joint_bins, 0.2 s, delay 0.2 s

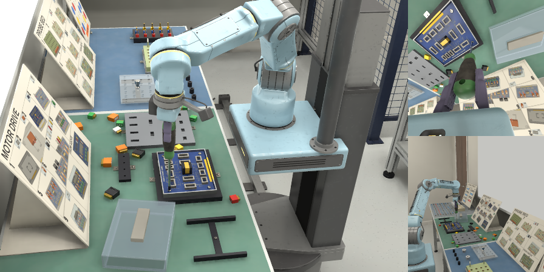R joints -72 43 -47 69 0 95 20, 457 440 197, 2 -2 -100, 34 94 -1, 31. Torso joints 421. Base. Camera 562 1447 852, -16 -82 -54, -99 16 4

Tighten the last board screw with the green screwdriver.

128 128 128 128 128 128 128 1 128 128 128 128
